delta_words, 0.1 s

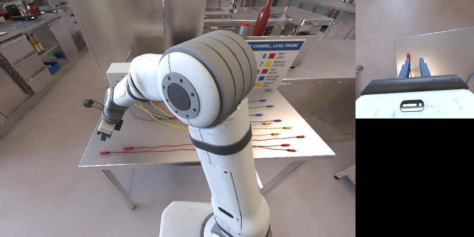R -308 489 379, -51 86 0, 1 0 100, 24. Base. Head 3 46. Camera 591, 0 72 70, 100 0 0

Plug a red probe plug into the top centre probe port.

R left 8 down 23 near 18 ccw 7 B500500500
